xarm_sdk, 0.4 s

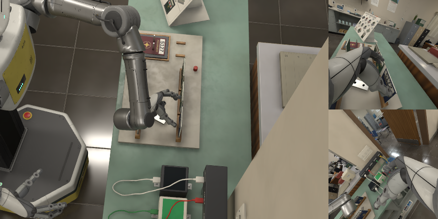R 388 -431 373, 53 76 -37, 72 -64 -26, 104, tips 9 -10 133, 25 112 135, 7 113 135, -11 113 131. L 686 33 152, 78 13 -61, 16 -99 0, 96, tips 10 5 134, 26 -107 136, 7 -107 136, -11 -43 71. Base. Camera 719 -833 1799, -4 46 -89, 97 22 7
right.set_servo_cartesian([388.2, -430.6, 372.8, -144.6, -63.1, 16.3])
right.set_gripper_position(850)
right.move_thumb(8.8, -10.0, 133.1)
right.move_index(24.9, 112.2, 134.9)
right.move_middle(6.5, 112.7, 135.3)
right.move_ring(-11.4, 113.1, 131.3)
left.set_servo_cartesian([686.1, 33.0, 152.0, -180.0, -52.2, 9.4])
left.set_gripper_position(785)
left.move_thumb(9.5, 4.8, 133.8)
left.move_index(25.7, -107.1, 135.6)
left.move_middle(7.2, -107.3, 135.6)
left.move_ring(-11.0, -43.2, 70.9)
base.move(0.0, 0.0, 0.0)

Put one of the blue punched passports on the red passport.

right.set_servo_cartesian([388.2, -430.3, 372.9, -144.6, -63.1, 16.4])
left.set_servo_cartesian([690.7, 19.2, 145.9, -180.3, -55.7, 9.7])
left.set_gripper_position(789)
left.move_thumb(9.2, 4.7, 133.7)
left.move_middle(7.1, -107.5, 135.5)
left.move_ring(-11.0, -43.3, 70.6)
